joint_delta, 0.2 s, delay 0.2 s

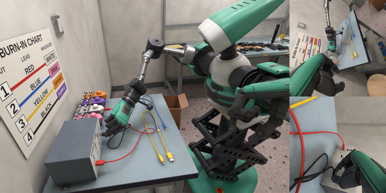R joints 125 16 -114 88 50 -28 8, 681 89 52, 76 -8 -65, 12 99 3, 2, tips 16 36 125, 16 61 127, 7 45 64, -10 43 57, -22 42 52. L joints 145 103 -78 114 122 -95 -54, 380 401 244, 40 13 -91, -34 94 -1, 14, tips 15 -27 124, 15 -68 126, 6 -44 74, -10 -41 66, -22 -39 60. Torso joints 119. Base. Camera 637 606 489, -19 -85 -49, -97 24 -4

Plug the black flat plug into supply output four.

R500504496496504507493498t503531486i506468485m500500499r500500500l500500501 L500499500500499501500499t500500500i500500500m500500500r500500499l500500500 B500500500
